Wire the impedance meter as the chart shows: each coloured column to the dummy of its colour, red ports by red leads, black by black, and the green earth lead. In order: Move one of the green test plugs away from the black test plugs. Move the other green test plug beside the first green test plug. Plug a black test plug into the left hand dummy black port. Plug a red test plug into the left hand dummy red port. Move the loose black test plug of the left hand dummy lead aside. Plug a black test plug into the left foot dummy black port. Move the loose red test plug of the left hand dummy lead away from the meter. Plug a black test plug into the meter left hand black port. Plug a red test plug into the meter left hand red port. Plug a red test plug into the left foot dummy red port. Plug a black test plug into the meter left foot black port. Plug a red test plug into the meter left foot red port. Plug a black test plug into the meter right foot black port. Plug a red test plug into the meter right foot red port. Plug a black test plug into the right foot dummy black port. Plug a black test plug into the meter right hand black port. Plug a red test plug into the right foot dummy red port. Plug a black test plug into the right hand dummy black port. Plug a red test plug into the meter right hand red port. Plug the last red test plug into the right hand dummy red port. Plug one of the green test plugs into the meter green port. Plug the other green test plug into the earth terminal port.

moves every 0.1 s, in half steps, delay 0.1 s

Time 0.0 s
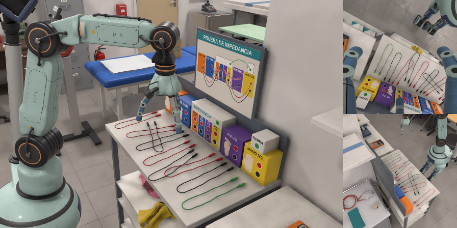C527 R495606455501600500450500587142t500418647i571541647m429541647e409548469

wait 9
R502502500498500500500t500501500i499500500m501500500
R508508504490498497500t500512500i490494500m510494500
R514516509480494495500
R517522513472492493500t500511500i491495500m509495500
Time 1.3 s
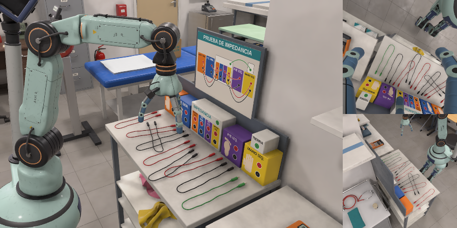C527 R497608456502600493449507586129t500428647i563536647m437536647e409548470

R521526513470492490500t500507499i491495499m509495499
R525526513471490489500t500506500i491495500m509495500
R525528515471486487500t500505500i491495500m509495500
R525528515471484487500t500506500i490494500m510494500
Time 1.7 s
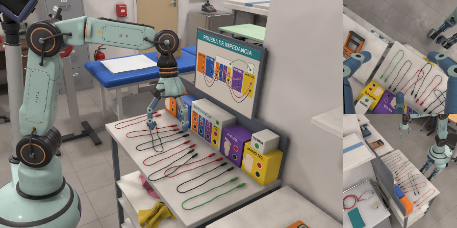C527 R502613458512595472444530577108t500436647i553531647m447531647e408548472

R525528515471484487500t500507500i490494500m510494500
R527532515473482485500t500508500i490494500m510494500
R527532515475480485500t500508500i490494499m510494499
R527532515475478483500t500508500i490494494m510494494
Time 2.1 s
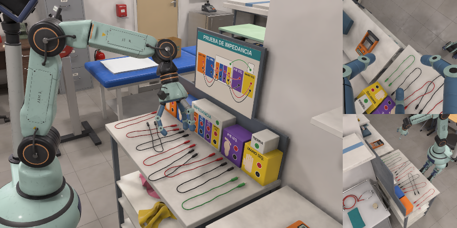C527 R508620461526586455439550561085t500444647i542524647m458524647e408548473

R527534515477478483500t500508500i490494491m510494491
R527536515479476485500t500508500i489494487m511494487
R529536515483474485500t500511495i490494491m510494491
R531538516485470485500t500512491i490495494m510495494
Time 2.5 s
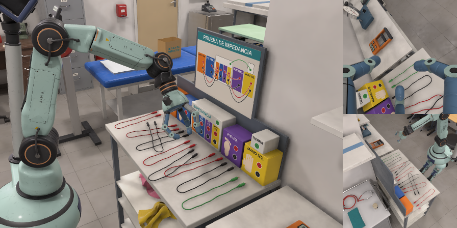C527 R515627465544574449436566540057t500455646i528516634m472516635e409548474

R531538516487470485500t500512488i491495498m509495498
R531540518489470487500t500513490i490494499m510494499
R533542518491470490500t500510494i496497500m504497500
R533544516494470492500t500507497i496497500m504497500
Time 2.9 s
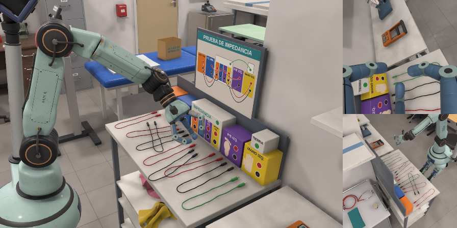C527 R522636469561565455436574520031t500471633i518510633m482510633e413549476

R533544516498470494500t500505499i498499500m502499500
R533542516500470496500t500504500
R533544516502470498500t500505500
R535544516504472500500t500503499i499500499m501499499
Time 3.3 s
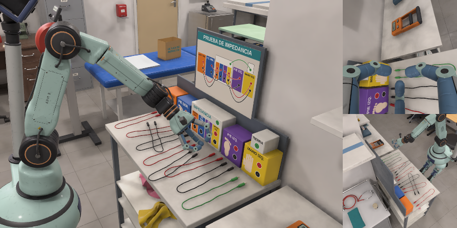C527 R530645473572563469435576505024t500477633i516509633m484509633e419551476

R535546516504472504500t500505498i495497497m505497497
R535548514506472506500t500501500i498499499m502499499
R535548514506474508500t500504498i495497497m505497497
R535550514501474510500t500500501i501500501m499501501
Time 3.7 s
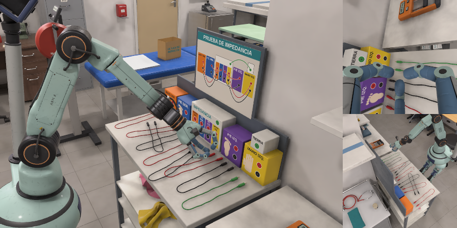C527 R537656477573567486432573494017t500480632i513508631m487507631e427555476

R537550516499476512500t500503499i497498499m503499499
R539548516507474514500t500501502i503502503m497502503
R539550514513470519500i503502502m497502502
R537550512511472517500
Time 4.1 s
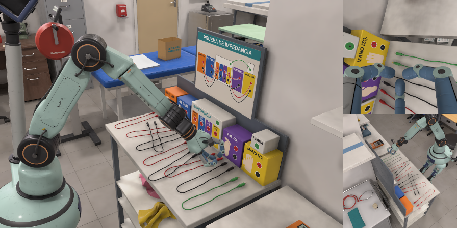C527 R544668481566575504426565482017t500482632i514508632m486508632e439562475

R539546516505474510500
R541546520504474508500
R539546518503474510500
R537548516503474512500
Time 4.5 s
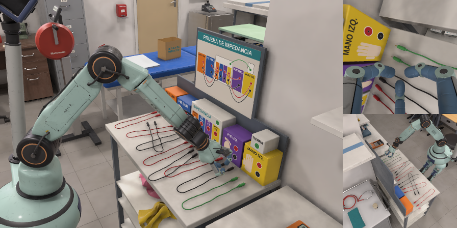C527 R552679486557580518425559470020t500482633i515509633m484509633e451571473

R535548516501474512500
R531546514499478512500
R526538509497482510500
R514522505498490506500
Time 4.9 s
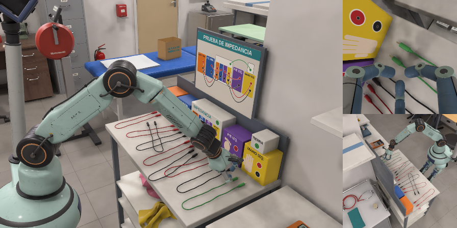C527 R558689488545585526426552457020t500482633i515509633m484509633e461582472

R504508502500496502500
hold
hold
R506512508
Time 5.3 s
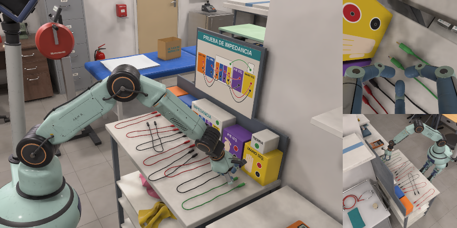C527 R559690489544586527427552456020t500482633i515509633m484509633e462583472

R513526515
R513532515
R511530511
R506528506
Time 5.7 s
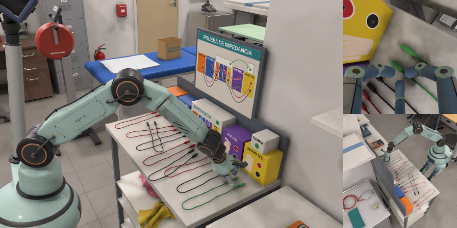C527 R561696492544586527427551456020t500482633i515509633m484509633e465588473

R504522504
R502514504
R502506502
hold
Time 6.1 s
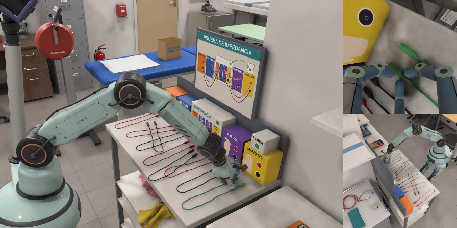C527 R562699492544586527427552456019t500482633i515508632m485508632e466590473

hold
Rt500506500i496498501m504499501
hold
Rm504498501
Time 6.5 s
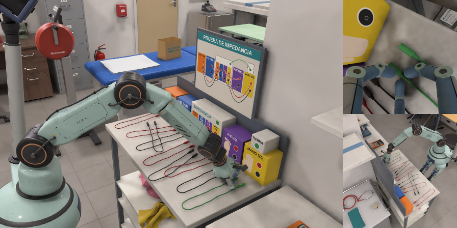C527 R562699492544586527427552456014t500485633i513507633m487507633e466590473

Rt500499500i495497500m504498500
Ri495497499m505497500
Ri495497499
Ri499500499m505498500
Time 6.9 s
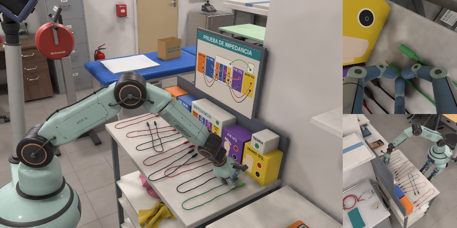C527 R562699492544586527427552456009t500484632i510505634m491505633e466590473

Rt500501500i497499498m502500499
Rt500504498i494498496m504498496
Rm504498496
R500502500
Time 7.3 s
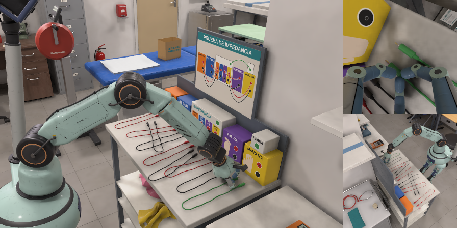C527 R562699492544586527427552456008t500485631i510505633m491504633e466590473

R500496502
R500486502t500501500i494497496m505498496
R500468500i495498497
R500460500t500501500m505499497
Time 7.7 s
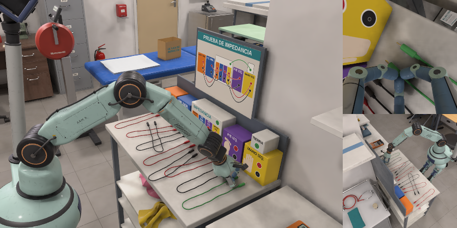C527 R562695492544586527427552456005t500487631i509504633m491504632e465588473

R500476500
hold
Ri495498497
hold
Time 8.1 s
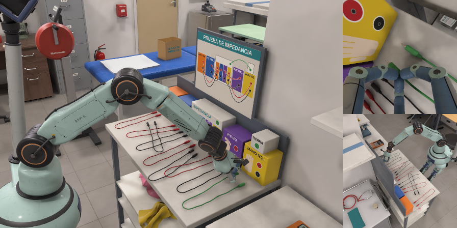C527 R562692492544586527427552456005t500488631i509504633m491504633e464587473

R492500496500502500500
R473500481500506500500
R456502468500510500500
R442502459502514500500
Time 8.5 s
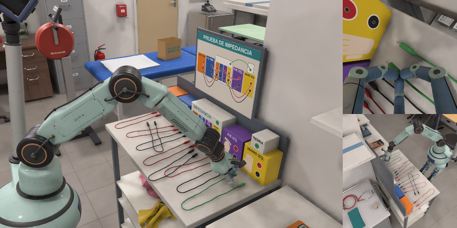C527 R557693489545586525425552459005t500488631i509503633m491504633e461583472

R434506453500516502500
R432506451500516502500t500501500i494498497m506498497
R432510451500516502500i493498496m506498496
R440514457500512502500
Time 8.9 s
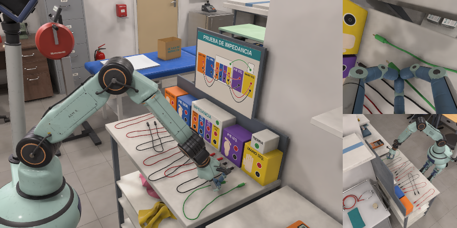C527 R543694478548585520421552469004t500488631i509503633m491503633e455575469

R448520465498508502500i494498496m506498496
R461524472498506502500m506499497
R475522483
R486514491
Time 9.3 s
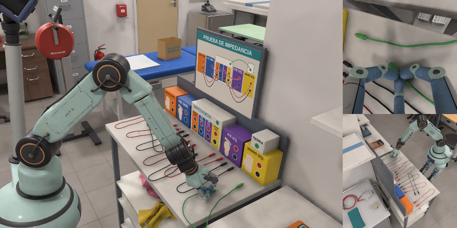C527 R535698472548586517419551472004t500488631i509503633m491503633e453573468

hold
hold
Rm506498496
Rt500499501i496499497m504499497
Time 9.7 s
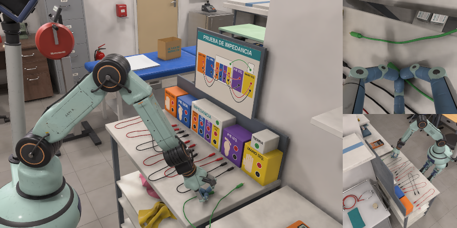C527 R534698471548586517419551472004t500489630i509503633m491504633e453573467

Rt500497501i501502498m499502498
Rt500494502i505505499m494505499
Rt500494502i507506499m493505499
Rm494505501
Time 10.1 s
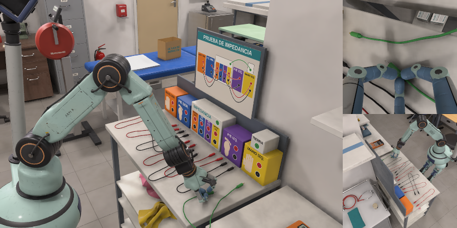C527 R534698471548586517419551472014t500484632i512507632m487507632e453573467

Rt500498501i503502501m497502501
hold
hold
R498492500
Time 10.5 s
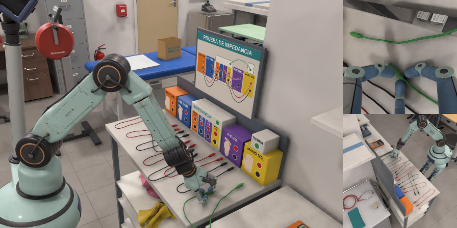C527 R534698471548586517419551472020t500482633i515509633m485509633e453573467

R494482498
R484474495
R472474491
R465476488
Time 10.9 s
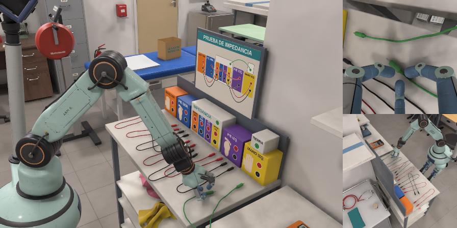C527 R531693470548586517419551472020t500482633i515509633m485509633e449569467

R461480488
R470488490
R488496495500500500500
hold
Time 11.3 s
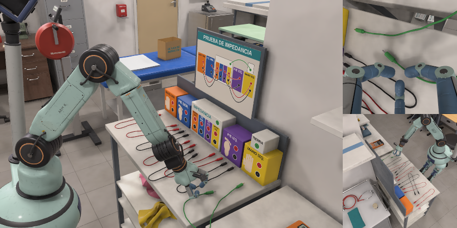C527 R525690468549586517419552472020t500482633i515509633m485509633e445565466

hold
R532490508502492498500
R565482517506484494500
R587484522506478494500
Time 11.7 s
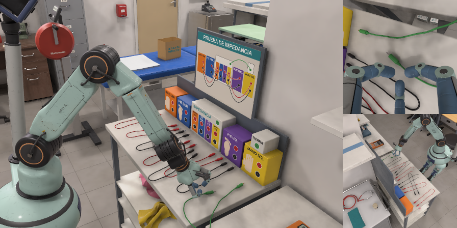C527 R532688470549584522422554468020t500482633i515509633m485509633e447567466

R595488523504476496500
R595496523500476498500
R593504523498476500500
R585512520496478502500
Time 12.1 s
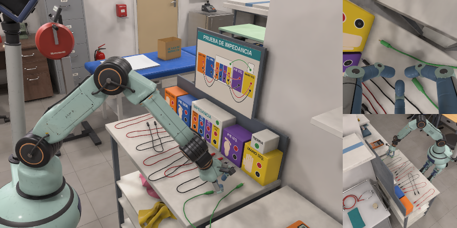C527 R552688476544584531429554455020t500482633i515509633m485509633e458578465

R571516516494482502500
R542510510496490502500
R514504505498496500500
hold
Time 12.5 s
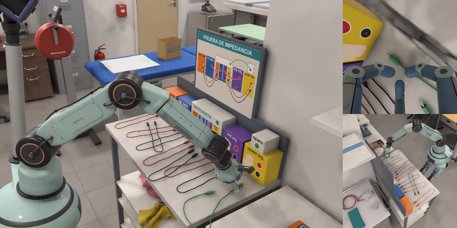C527 R561690478540586532432551447020t500482633i515509633m485509633e464587465

hold
hold
hold
R511510511
R521522517
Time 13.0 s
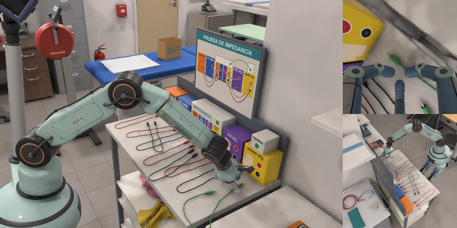C527 R561690478540586532432551447020t500482633i515509633m485509633e465587465

R523530517
R517530513
R511530511
R506524506
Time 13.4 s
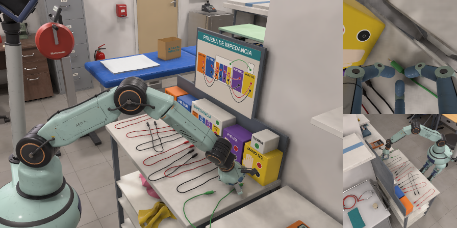C527 R566696482540586532432551447020t500482633i515509633m485509633e469594466

R502516502
hold
hold
hold
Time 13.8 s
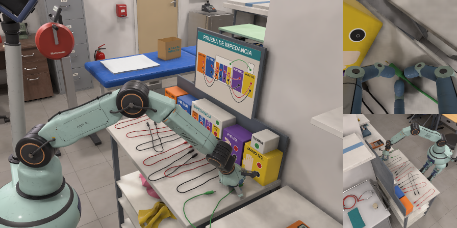C527 R566699482540586532432551447019t500482633i515508632m485508632e469595466

Rt500506500i496498500m504499500
hold
Ri496498500m504499500
Rt500499499i495498500m504498500
Ri496498500m504498500
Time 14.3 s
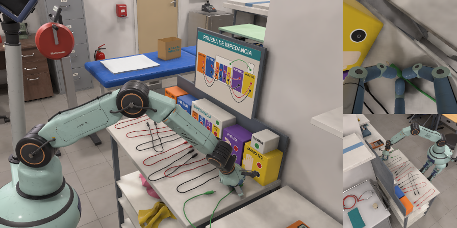C527 R566699482541586532433551447011t500485633i511506633m489506632e469595466

Rt500499500i499500500m504498500
Rm504498500
Rt500502500i497499498m502500499
Rt500504498i494497496m504498496
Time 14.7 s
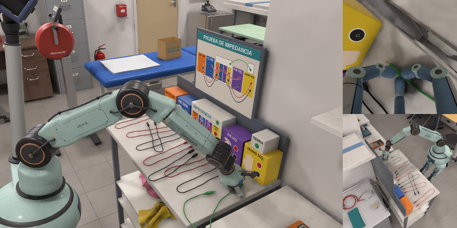C527 R566699482540586532432551447010t500484633i511505633m491505633e469595466

hold
R502500500
R502492502
R500478502t500501500m505499497
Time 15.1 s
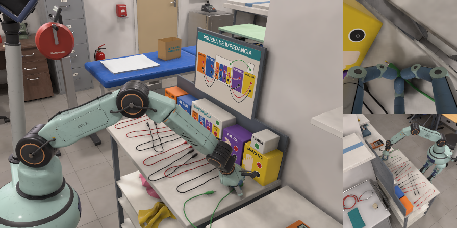C527 R566698482540586532432551447006t500487631i509504632m490504632e469595466

R498462500t500499501i496499498m504500498
R498466498i496500498
R500482500
R502496500i496499498m503499498
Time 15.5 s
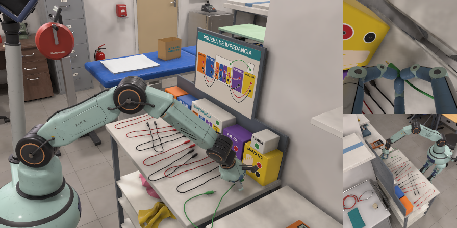C527 R566692482540586532432551447007t500486631i509504632m491504632e467591467

Ri498500499m502500499
R500500500
R496502496500502500500
R483504481500508500500
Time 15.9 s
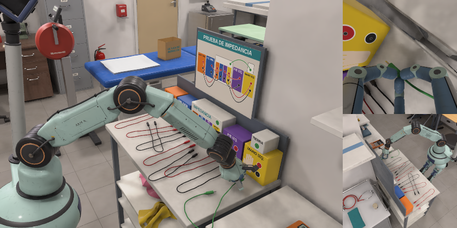C527 R566692482541586531432551447007t500486631i509504632m491504632e467591467

R470508464500512500500
R464512458500514500500
R466518460500512500500
R475522471500508500500
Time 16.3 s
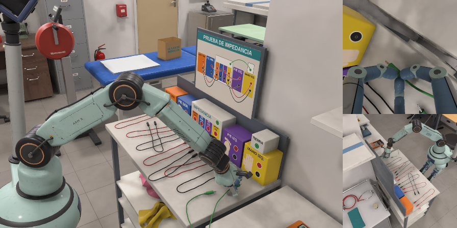C527 R559695474544586528428552454007t500486631i509504632m491504632e464586464

R485524481
R492516492500502502500
hold
hold
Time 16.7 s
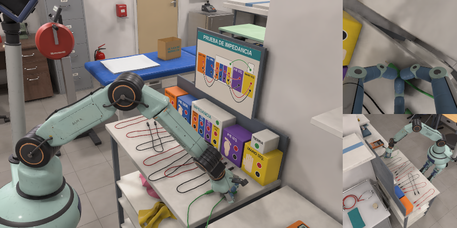C527 R557698471544586527426551456007t500486631i509504632m491504632e464587463

hold
Rt500499500i500501499m500501499
Rt500497501i504504500m496503500
Rt500496501i506505501m494504501
Rt500497501i506504501m494504501
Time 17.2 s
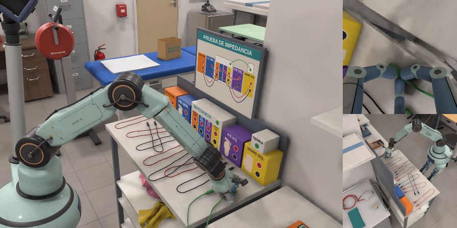C527 R557698471544586527426551456011t500484632i511506632m489506632e464587463

hold
hold
hold
R500498498
